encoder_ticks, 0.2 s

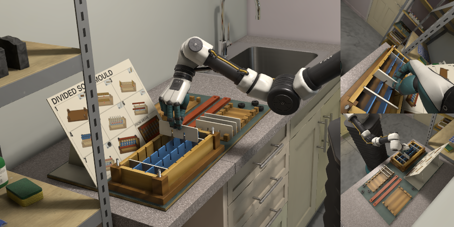R joints 43 18 79 54 -103 -58, 569 -250 137, 4 4 -100, 35 93 6, 0, tips 15 40 124, 23 54 125, 7 53 125, -10 43 56, -22 42 51. Torso joints 451. Base. Camera 328 1241 815, 16 -91 -39, -99 -15 -6
2538,2249,2945,2663,871,1389,0,15,40,124,23,54,125,7,53,125,-10,43,56,-22,42,51,451,0,0,2048

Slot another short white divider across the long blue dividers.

2524,2249,2956,2660,885,1378,0,16,56,118,22,46,122,6,45,121,-10,43,56,-21,41,52,451,0,0,2048
